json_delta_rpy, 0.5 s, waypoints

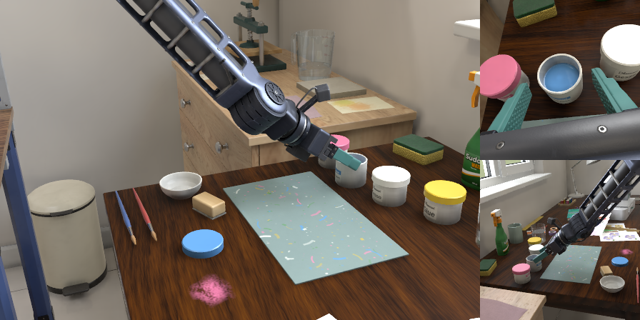R 283 918 65, -8 80 -59, 99 10 0, 78. Camera 1132 435 486, -87 28 -40, 32 95 -3

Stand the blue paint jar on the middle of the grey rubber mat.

{"arm": {"position": {"x": -4.0, "y": 32.5, "z": -28.2}, "rotation": {"roll": 0.1, "pitch": 0.0, "yaw": -0.1}}}
